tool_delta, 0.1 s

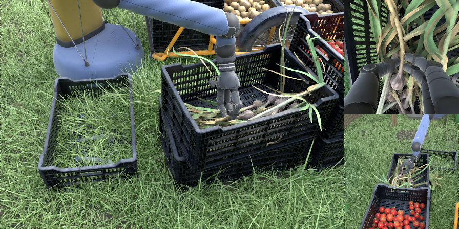R 250 875 869, 15 82 -55, -34 56 75, 6, tips 0 -14 176, 15 14 178, -15 14 178. Camera 1251, 1 71 71, 100 -2 0

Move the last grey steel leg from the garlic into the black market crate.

R500498498503503497494t500507497i500494498m500494498
